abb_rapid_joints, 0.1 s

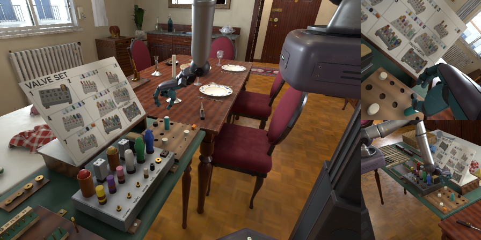R joints 17 77 -13 93 -36 -46 20, 565 -176 179, 19 -2 -98, 98 6 19, 31, tips 15 24 124, 24 70 125, 6 70 125, -10 40 66, -21 40 59. Torso joints 966. Base. Camera 183 541 558, 34 -81 -49, -92 -40 2
MoveAbsJ [17.2,77.4,-13.3,93.4,-36.0,-45.9,19.5], vmax, fine, tool0;
g_MoveTo 31.3;
Set_thumb [15.1,23.7,124.4];
Set_index [23.6,69.7,125.1];
Set_middle [5.9,70.4,125.2];
Set_ring [-10.1,40.1,65.6];
Set_little [-21.2,39.6,59.5];
Set_torso [966.4];
Set_base [0.0,0.0,0.0];

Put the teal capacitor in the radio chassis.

MoveAbsJ [25.7,86.2,-16.1,74.3,-64.8,-49.2,33.9], vmax, fine, tool0;
g_MoveTo 31.6;
Set_thumb [15.2,23.8,124.4];
Set_index [23.6,69.6,125.1];
Set_middle [5.9,70.2,125.1];
Set_ring [-10.1,40.1,65.8];
Set_little [-21.0,39.6,59.5];
Set_torso [968.1];
